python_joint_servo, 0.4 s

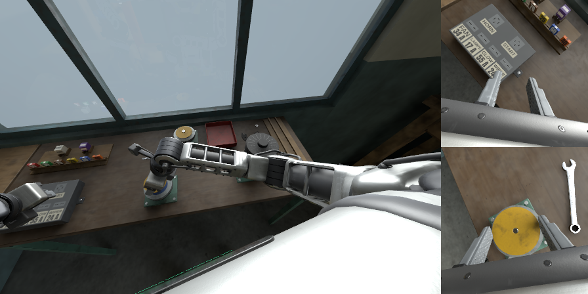R joints 36 6 -64 94 -145 73 2, 400 116 869, 22 47 -86, 91 -42 0, 76. L joints 49 84 -76 123 -148 62 86, 410 406 926, 52 27 -81, 45 -89 0, 42. Torso joints 477. Base. Head -20 52. Camera 111 -26 1343, 58 -21 -79, -34 -94 0
right.servo_j([0.634, 0.113, -1.111, 1.637, -2.533, 1.266, 0.036])
right.gripper.move(0.076)
left.servo_j([0.851, 1.467, -1.335, 2.155, -2.587, 1.077, 1.496])
left.gripper.move(0.042)
torso.move(0.477)
base.move(0.000, 0.000, 0.000)
head.move(-0.349, 0.906)

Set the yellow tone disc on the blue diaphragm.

right.servo_j([0.624, 0.116, -1.116, 1.622, -2.538, 1.244, 0.028])
right.gripper.move(0.074)
